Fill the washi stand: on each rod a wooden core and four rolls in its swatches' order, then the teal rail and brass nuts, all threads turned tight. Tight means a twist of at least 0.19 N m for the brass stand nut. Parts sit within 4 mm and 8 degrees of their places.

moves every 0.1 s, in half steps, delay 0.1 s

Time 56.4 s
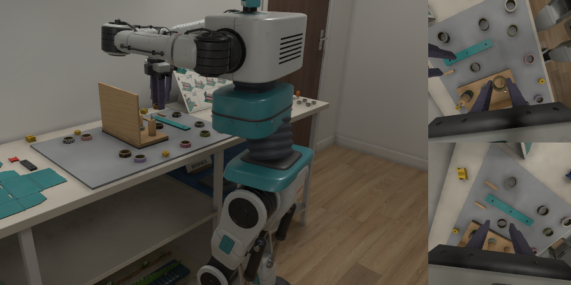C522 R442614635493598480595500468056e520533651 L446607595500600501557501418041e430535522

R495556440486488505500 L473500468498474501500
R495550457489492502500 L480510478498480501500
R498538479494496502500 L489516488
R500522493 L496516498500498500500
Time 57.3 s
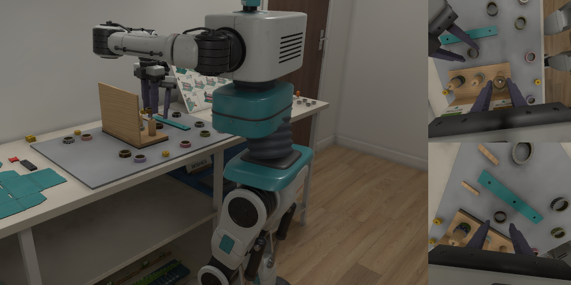C522 R441628622492595470597500476056e518542650 L440610589500600500571500430041e426536515

hold
R498508501 L500514500
R498516501 L502528499
R501530502 L502534499
R501538502 L500536500
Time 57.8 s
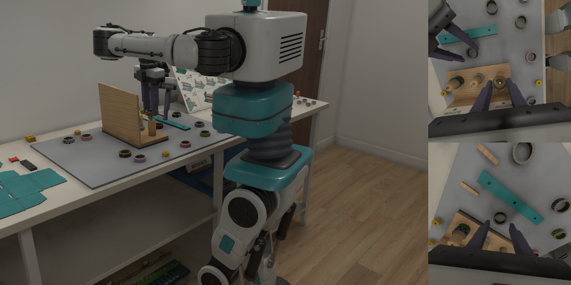C522 R441630623493595470597500476056e518543650 L440613588500600500571500430041e426538515

R500532500 L500542500
R498520501500500500482 L500548500
R500512500 L500556500
L500558500e505524507
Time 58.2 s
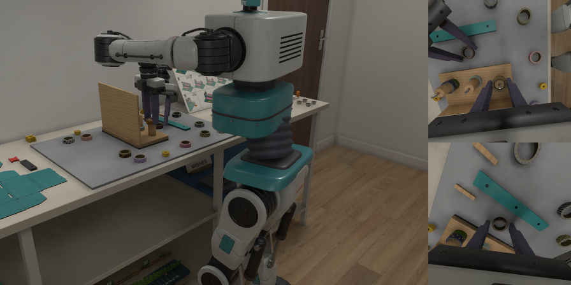C522 R441636623493595470597500476056e517547649 L440622588500600500571500430041e427543515

L500546500
L500528500500500500515
L500514500
R500500500500500500495 L500506500
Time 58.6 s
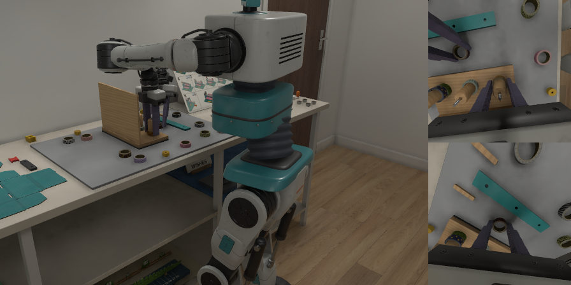C522 R441637623493595470597500476041e517547649 L440632588500600500571500430041e428547516

hold
hold
hold
hold
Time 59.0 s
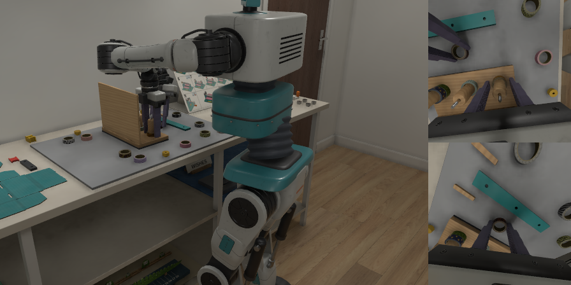C522 R441637623493595470597500476041e517547649 L440633588500600500571500430056e428548517

hold
L500488500
L500472500
L500446500
R500498500 L500426500
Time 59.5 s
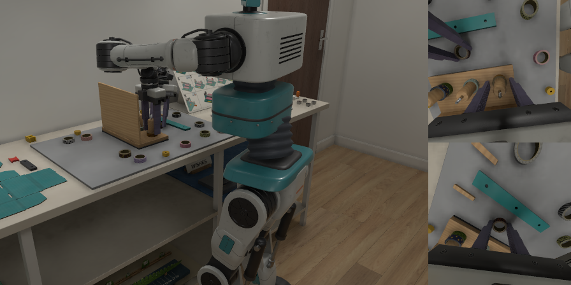C522 R441637623493595470597500476041e517547649 L440629588500600500571500430056e427546516

R499488498 L500410500
R498472497e499494503 L499402498e497444495
R493448490e499472503 L498400497
R485430481e494456499 L497400492
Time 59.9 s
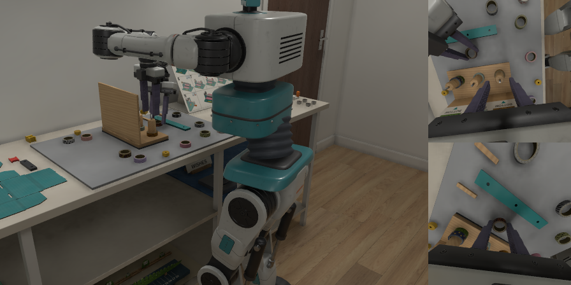C522 R441633622493595470597500476041e517546649 L440608588500600500571500430056e426537515

R473420468 L491406480500504500500
R461422454 L482412466500508500500
R453428445 L473428446499510498500
R450436442 L463446428499514498500e481472430
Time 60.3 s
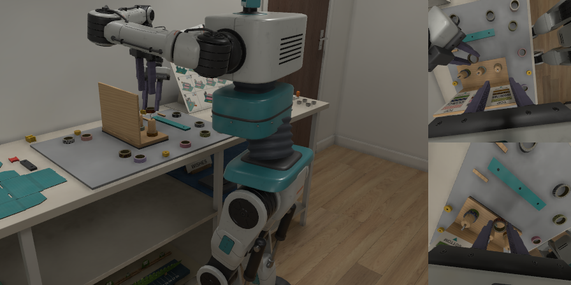C522 R434615614493595470597500476041e513537646 L437588583500600501568501427056e425526510

R454454447 L458468417500516500500
R462474456 L457488413498518501500
R479498476 L456512414498518501500
R494514495 L459534422497516499500
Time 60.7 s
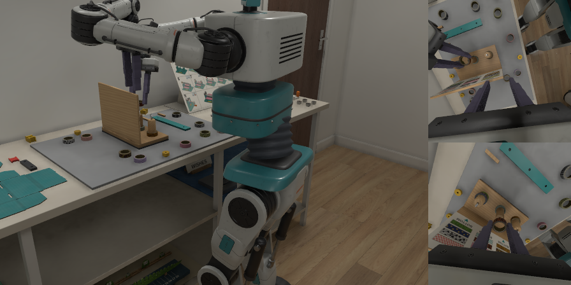C522 R425607603493595470597500476041e504533638 L428582564500600501558501419056e421523492

R501514502 L467562438497512499500
L478582457500508500500
L487594475500504500500e498536472
L495598489
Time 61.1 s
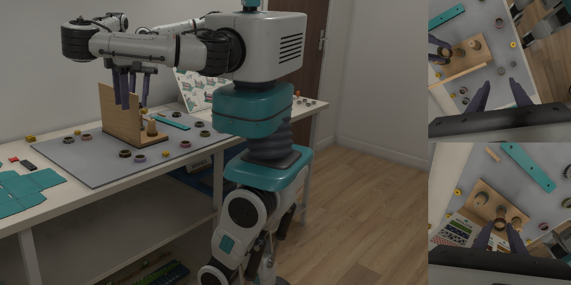C522 R425609603493595470597500475041e503534637 L422597551500600501552501414056e420531476

R500500500 L499600498
L500600500
L500590500
L500574500
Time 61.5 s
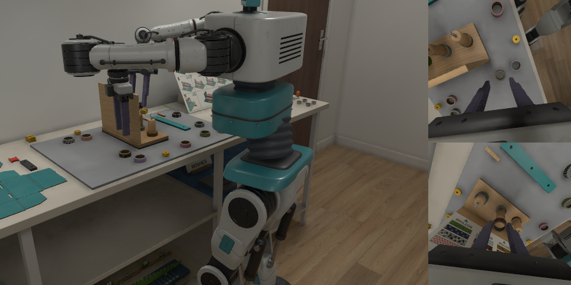C522 R425609603493595470597500476041e503534637 L422619550500600500551500414056e420541476

L500548500500502500500
L500528500
L501512502
L501504502
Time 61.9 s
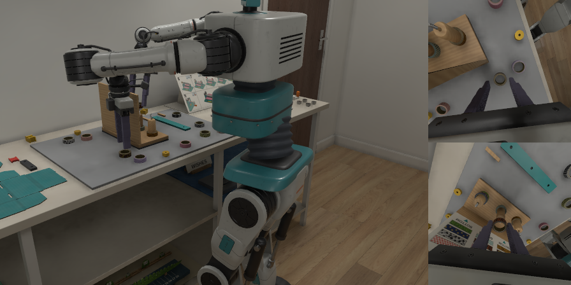C522 R425609603493595470597500476041e503534637 L422629550500600500551500414056e420546477

hold
hold
R502510499 L500508500
R503522498 L502516499e500500500
R502532499 L501528497
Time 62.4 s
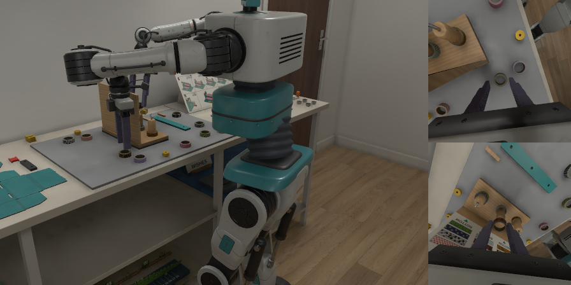C522 R425610603493595470597500476041e503535637 L422630550500600500551500414056e420547477

R500536500 L499536498
R500538500 L502532499
R500538500 L500520500501500502482
R500544500 L500510500
